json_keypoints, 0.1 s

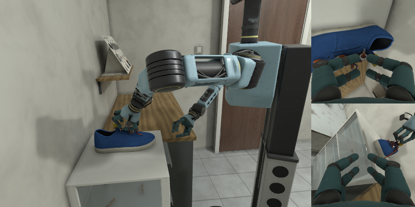R 355 -15 9, 36 88 -31, 62 2 78, 19, tips 19 -18 131, 19 18 131, -19 18 131, -19 -18 131. L 567 190 114, 60 -12 -79, 76 37 53, 12, tips 19 14 109, 19 -14 109, -19 -14 109, -19 14 109. Base. Camera 112 880 500, 36 -88 -33, -93 -36 -5
{"right": {"points": [312.1, -120.9, 46.2, 343.1, -15.7, -6.4, 367.4, -14.9, 24.0], "thumb": [18.6, -17.6, 131.2], "index": [18.6, 17.6, 131.2], "middle": [-18.6, 17.6, 131.2], "ring": [-18.6, -17.5, 131.2]}, "left": {"points": [494.7, 204.4, 209.0, 579.2, 196.1, 122.8, 555.1, 184.5, 106.1], "thumb": [18.6, 13.7, 109.1], "index": [18.6, -14.0, 109.0], "middle": [-18.6, -13.9, 109.1], "ring": [-18.6, 13.8, 109.4]}, "base": [0.0, 0.0, 0.000]}

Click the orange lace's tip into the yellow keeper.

{"right": {"points": [312.3, -120.7, 46.2, 343.4, -15.6, -6.4, 367.8, -14.8, 24.0], "thumb": [18.6, -17.2, 131.2], "index": [18.6, 17.0, 131.5], "middle": [-18.6, 17.0, 131.5], "ring": [-18.6, -17.0, 131.5]}, "left": {"points": [497.3, 213.8, 203.3, 581.1, 201.0, 116.9, 556.4, 189.5, 100.5], "thumb": [18.6, 13.5, 109.0], "index": [18.6, -14.4, 108.8], "middle": [-18.6, -14.1, 108.9], "ring": [-18.6, 13.7, 109.1]}, "base": [-0.2, -0.1, 0.000]}
